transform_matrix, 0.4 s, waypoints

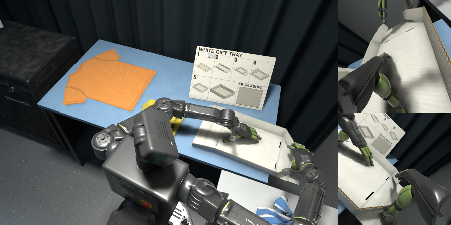R 449 -508 861, 34 13 -93, 87 32 37, 96, tips 15 -13 123, 21 106 124, 4 106 125, -12 107 122, -28 105 102. L 471 -274 794, 1 0 -100, -50 87 0, 96, tips 16 38 104, 22 -133 105, 1 -151 105, -13 -131 104, -31 -125 83. Base. Camera -324 -269 1892, 56 29 -78, 48 -88 1
right matrix: -0.343 0.875 0.343 0.449 0.939 0.318 0.128 -0.508 0.003 0.366 -0.931 0.861; gripper: 0.096; thumb: 0.015 -0.013 0.123; index: 0.021 0.106 0.124; middle: 0.004 0.106 0.125; ring: -0.012 0.107 0.122; little: -0.028 0.105 0.102
left matrix: -0.867 -0.498 0.010 0.471 -0.498 0.867 0.002 -0.274 -0.010 -0.003 -1.000 0.794; gripper: 0.096; thumb: 0.016 0.038 0.104; index: 0.022 -0.133 0.105; middle: 0.001 -0.151 0.105; ring: -0.013 -0.131 0.104; little: -0.031 -0.125 0.083
base: 0.000 0.000 0.000

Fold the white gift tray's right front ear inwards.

right matrix: -0.457 0.827 0.327 0.472 0.890 0.425 0.168 -0.464 0.000 0.368 -0.930 0.866; thumb: 0.015 -0.012 0.123; index: 0.021 0.106 0.125; ring: -0.012 0.107 0.121
left matrix: -0.855 -0.518 0.003 0.472 -0.518 0.855 0.005 -0.273 -0.005 0.003 -1.000 0.781; thumb: 0.014 0.037 0.106; index: 0.019 -0.131 0.107; middle: 0.001 -0.146 0.110; little: -0.031 -0.125 0.084
